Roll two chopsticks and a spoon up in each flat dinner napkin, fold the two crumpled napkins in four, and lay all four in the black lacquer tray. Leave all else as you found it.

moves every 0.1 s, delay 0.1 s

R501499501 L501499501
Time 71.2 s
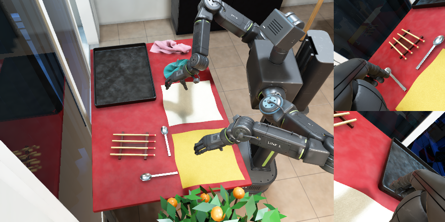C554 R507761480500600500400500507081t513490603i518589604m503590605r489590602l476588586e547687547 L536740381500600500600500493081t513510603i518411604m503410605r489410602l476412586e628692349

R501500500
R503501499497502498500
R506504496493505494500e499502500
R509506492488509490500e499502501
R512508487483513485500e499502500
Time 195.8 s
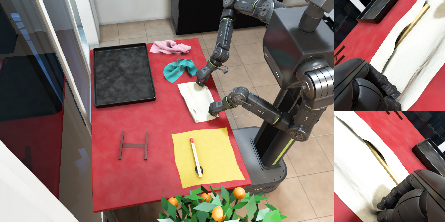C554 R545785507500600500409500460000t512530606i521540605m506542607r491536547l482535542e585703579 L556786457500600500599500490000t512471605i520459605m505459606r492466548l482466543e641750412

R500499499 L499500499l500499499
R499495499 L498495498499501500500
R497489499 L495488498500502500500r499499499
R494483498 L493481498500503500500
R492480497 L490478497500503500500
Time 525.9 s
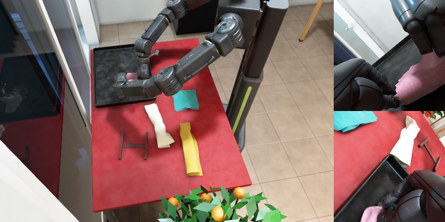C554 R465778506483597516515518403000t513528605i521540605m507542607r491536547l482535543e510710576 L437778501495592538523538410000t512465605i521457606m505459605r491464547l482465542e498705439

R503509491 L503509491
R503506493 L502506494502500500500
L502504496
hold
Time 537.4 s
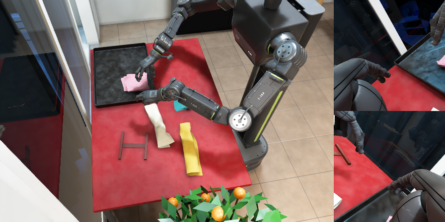C554 R468757494489595470415476453080t512493604i520585606m505586605r492534555l482533550e525711586 L471757456477595522597524495081t512508604i520412605m506413605r492466556l482467550e571728410

R495499515500503500500 L492499515 B497504510
R496499513 L493499512501502500500 B497503509
R496500510500502500500 L494499510 B497503507
R498499508 L496499507500502500500 B498502506
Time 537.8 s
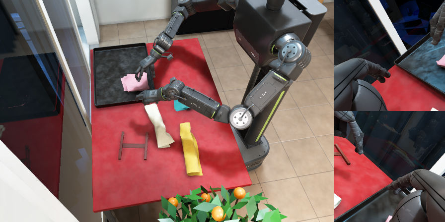C554 R468757494489595470415476453080t512493604i520585606m505586605r492534555l482533550e526709586 L471757456478595522597524495081t512508604i520412605m506413605r492466556l482467550e571727412

R499499506 L498499506
B499500502
hold
hold
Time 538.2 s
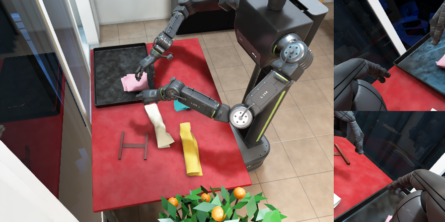C554 R468757495489595470415476453080t512493604i520585606m505586605r492534555l482533550e526709586 L471757457478595522597524494081t512508604i520412605m506413605r492466556l482467550e571726412

hold
hold
hold
R502499495500501500500 L504499496500499500500
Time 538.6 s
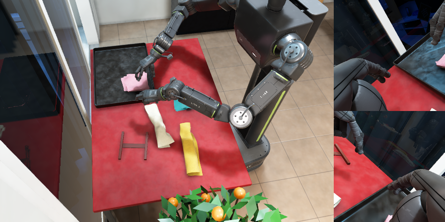C554 R468757495489595470415476453080t512493604i520585606m505586605r492534555l482533550e526709586 L471757457478595522597524494081t512508604i520412605m506413605r492466556l482467550e571727412

R504499489501502499500 L507499491500497499500
R506499481501503498500 L510499485500495498500
R508499474502503497500 L513499479500493497500
R509500468502504496500 L516500473500491496500
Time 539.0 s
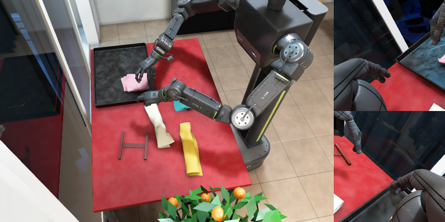C554 R469757490491595471413478456080t512493604i520585606m505586605r492534555l482533550e524712582 L474757453479595521598522499081t512508604i520412605m506413605r492466556l482467550e574727410

R510501463503505495500 L519501469500490495500
R511502459503506495500 L521502467500488494500
R511502458503506495500 L521502466501488494500
R511503460503505495500 L520503467501489493500
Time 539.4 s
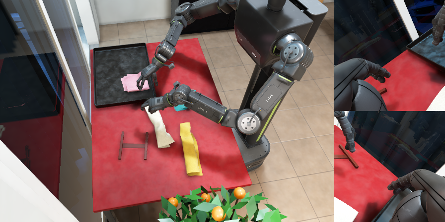C554 R472758477495597475409485461080t512493604i520585606m505586605r492534555l482533550e521717569 L480758442482597519598516512081t512508604i520412605m506413605r492466556l482467550e580729405

R510502464503504494500e491507460 L518503469501490494500
R510503467503503494500e492504464 L516503473501491494500
R509504471502503495500e494503467 L515504476501491494500
R508505475502503495500 L513504479501492494500
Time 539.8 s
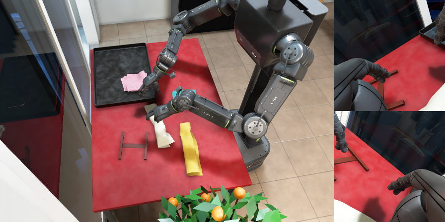C554 R475759465501598478407493464080t512493604i520585606m505586605r492534555l482533550e518719556 L486759432487597518597508524081t512508604i520412605m506413605r492466556l482467550e584729401

R507504479501502496500 L511505482501493495500
R505504482501502496500 L509505485501495496500
R505504485501501497500 L507505488501496496500
R504504489501501497500 L506504491501497497500
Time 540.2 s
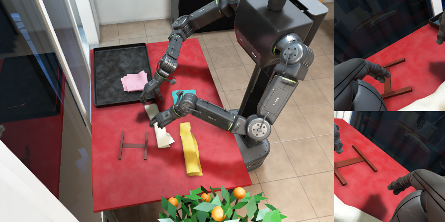C554 R477761458505598480406498467080t512493604i520585606m505586605r492534555l482533550e518721548 L489761426491598519595503530081t512508604i520412605m506413605r492466556l482467550e587728399

R504502492 L504503493501497497500
R502501496 L503501496
hold
hold
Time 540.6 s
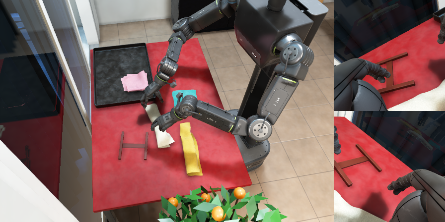C554 R478762456507598480406500467080t512493604i520585606m505586605r492534555l482533550e518721546 L490762424493598520594500533081t512508604i520412605m506413605r492466556l482467550e587728399

hold
R501500501 L501500501
R501505501e499504498 L501505501e499503498
R501513501e499512498 L501513501e499511498
R500522501e500521498 L501522500e499520499
R500528500e501526498 L501528500e500526501
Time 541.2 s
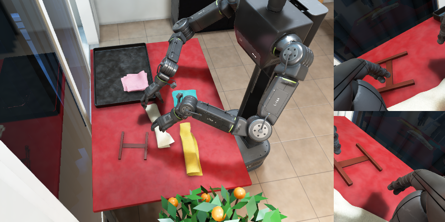C554 R478765456507598480406500467080t512493604i520585606m505586605r492534555l482533550e518724546 L490765424493598520594500533081t512508604i520412605m506413605r492466556l482467550e587731399

R501530500e501528498 L501530500e500527502
R501527501e500526498 L501527501e499526501
R501520501e498524499 L501520501e498524499
hold
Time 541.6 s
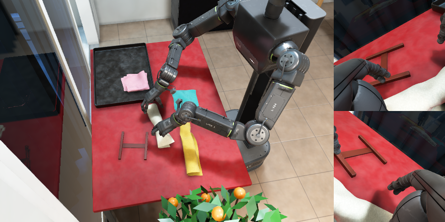C554 R478775456507598480406500467080t512493604i520585606m505586605r492534555l482533550e518733546 L490775424493598520594500533081t512508604i520412605m506413605r492466556l482467550e587740399

hold
hold
hold
hold
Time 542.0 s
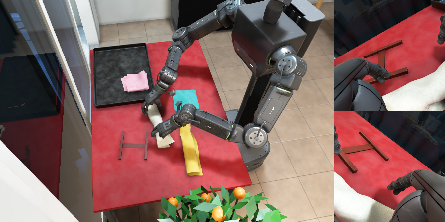C554 R478776456507598480406500467080t512493604i520585606m505586605r492534555l482533550e518735546 L490776424493598520594500533081t512508604i520412605m506413605r492466556l482467550e587742398

hold
R501504501 L501504498t500502500i500499500m500498500
R502509501501501500500 L502508497
R502514501 L503513496
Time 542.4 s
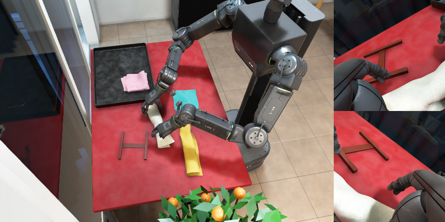C554 R478778456507598480406500467080t512493604i520585606m505586605r492534555l482533550e518736546 L490778423494598520594500533081t512510603i520411604m506411605r492466556l482467550e587742398

R502516501 L503515497
R501516501500500500500 L502515498
R501514501 L501514500
R501511501 L501511501
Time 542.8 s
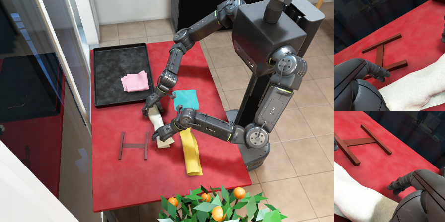C554 R478783456507598481405500467080t512493604i520585606m505586605r492534555l482533550e519737545 L491783422493598520594500533081t512510603i520411604m506411605r492466556l482467550e588743399

R501508500 L501509501
R501504500 L501505500
hold
L500500500
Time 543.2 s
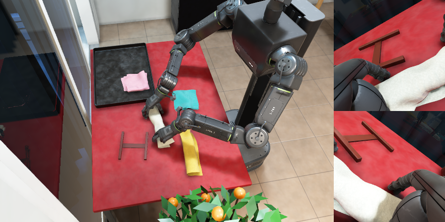C554 R478785456507598481405500467080t512493604i520585606m505586605r492534555l482533550e520738545 L491785422493598520594500533081t512510603i520411604m506411605r492466556l482467550e589744400

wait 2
Rt500503500m500497500 Lt500496501i500503501m500502500
Rt500505500i500497500m500495500 Lt500494501i500505501m500505500
Rt500505500
Rt500504500m500495500 Li500504500m500505500
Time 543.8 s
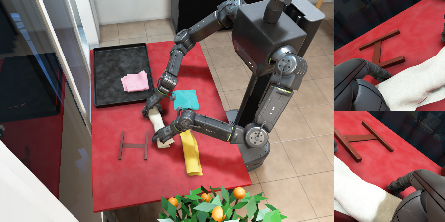C554 R478785456507598481405500467074t512497605i519583606m505584605r492534555l482533550e520738545 L491785422493598520594500533079t512507604i520415606m506414605r492466556l482467550e589744400

Rt500505500i500497499m500495500 Li500504500m500505500
Rm500495500 Li500504500m500505500
Rt500505500i500496500m500495500 Lt500504500i500504500m500505500
Rt500505500i501495500m500495500 Li500504500m500505500
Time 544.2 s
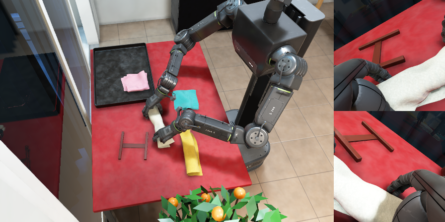C554 R478785456507598481405500467064t512502605i519579605m505579605r492534555l482533550e520738545 L491785422493598520594500533071t512504605i520421606m506420605r492466556l482467550e589744400

Rt500505500i501494500m500495500 Li500504500m500505500
Rt500504500i500495500m500495500 Li500504500m500505500
Rt500504500i500495500m500495500 Li500504500m500505500
Rt500504500i500495500m500495500 Li500504500m500505500
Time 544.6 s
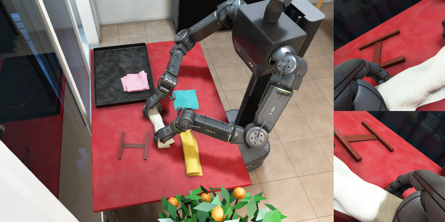C554 R478785456507598481405500467053t512508605i520573605m505573605r492534555l482533550e520738545 L491785422493598520594500533070t512508604i520426606m506426605r492466556l482467550e589744400

Rt500504500i500495500m500495500 Li500504500m500505500
Rt500504500i500495500m500495500 Li500504500m500505500
Rt500504500i500495500m500495500 Li500504500m500505500
Rt500504500i500495500m500495500 Li500505500m500505500
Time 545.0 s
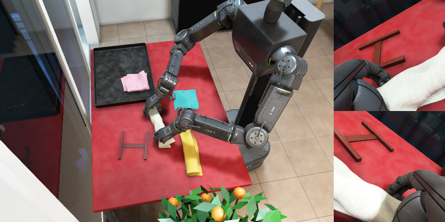C554 R478785456507598481405500467044t512511605i520567605m506568605r492534555l482533550e520738545 L491785422493598520594500533064t512508604i520430606m506432605r492466556l482467550e589744400

Rt500504500i500495500m500495500 Li500505500m500505500
Rt500504500i500495500m500496500 Li500505500m500505500
Rt500504500i500495500m500496500 Li500506500m500505500
Rt500505500i500495500m500496500 Li500506500m500505500
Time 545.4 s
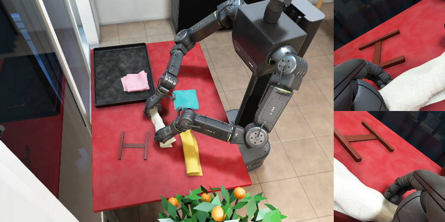C554 R478785456507598481405500467035t512515605i520561605m506564605r492534555l482533550e520738545 L491785422493598520594500533058t512508604i520436606m506438605r492466556l482467550e589744400

Rt500505500i500494500m500495500 Li500506500m500505500
Rt500505500i500494500m500495500 Li500506500m500506500
Rt500506500i500494500m500495500 Li500506500m500506500
Rt501506499i499493499m500495500 Li500506500m500506500
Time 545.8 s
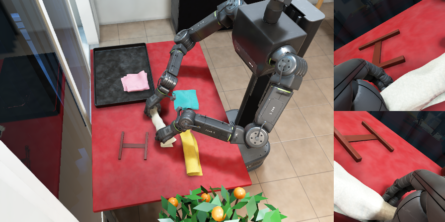C554 R478785456507598481405500467026t512519605i520556606m506559605r492534555l482533550e520738545 L491785422493598520594500533052t512509604i520444606m506445606r492466556l482467550e589744400

Rt501506499i499493499m500495500 Li500507499m500506499
Rt501506500i500493500m500495500 Li500507499m500506499
Ri500494500m500495500 Li500506500m500506500
Rt500501500i500492500m499494500 Li500505500
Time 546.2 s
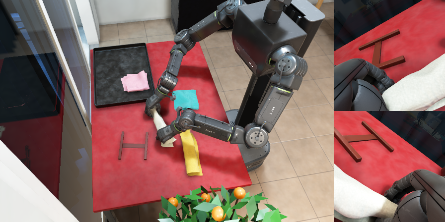C554 R478785456507598481405500467019t512521605i521551606m506555606r492534555l482533550e520738545 L491785422493598520594500533045t512509604i520451605m506452605r492466556l482467550e589744400

Ri499492499m499494499 Li499505500m500505500
Ri499496498m500493499 Li499506499m500506500
Rm500493499 Li500506499m500506500
Rt501504499 Li500505499m500505500
